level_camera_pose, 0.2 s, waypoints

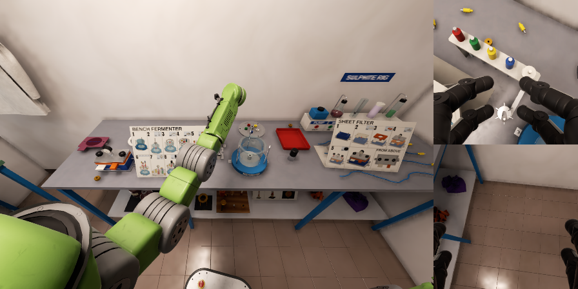R 727 471 42, 56 82 8, 14 0 -99, 126, tips 18 -74 147, 18 74 147, -18 74 147, -18 -74 147. L 0 487 670, -26 84 48, 88 0 48, 27, tips 18 22 147, 18 -21 146, -18 -21 146, -18 21 146. Base. Camera 1583, 0 70 71, 100 0 0
R682618260556582508514500401126t500500500i500500500m500500500r500500500 L500622418474584548588500548027t500500500i500500500m500500500r500500500 B500500500

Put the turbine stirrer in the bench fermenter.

R682618261 L500623417474584548588500548028
